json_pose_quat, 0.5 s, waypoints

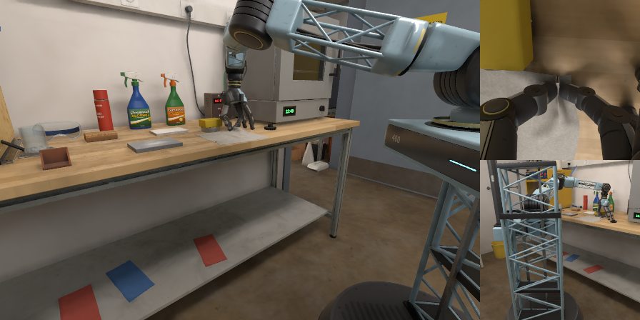R 652 -546 872, 4 4 -100, -71 -70 -6, 0, tips 0 -15 175, 30 100 174, 0 8 175, -30 98 175. Camera 494 541 1053, 11 -95 -30, -99 -11 0
{"arm": {"position": [0.652, -0.546, 0.872], "rotation": [0.027, -0.923, 0.384, -0.009], "gripper": 0.000, "thumb": [0.000, -0.015, 0.175], "index": [0.030, 0.100, 0.174], "middle": [0.000, 0.008, 0.175], "ring": [-0.030, 0.098, 0.175]}}

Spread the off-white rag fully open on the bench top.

{"arm": {"position": [0.649, -0.541, 0.897], "rotation": [0.007, -0.923, 0.385, -0.001], "thumb": [0.000, -0.004, 0.171], "index": [0.030, 0.096, 0.176], "middle": [0.000, -0.004, 0.170], "ring": [-0.030, 0.095, 0.177]}}
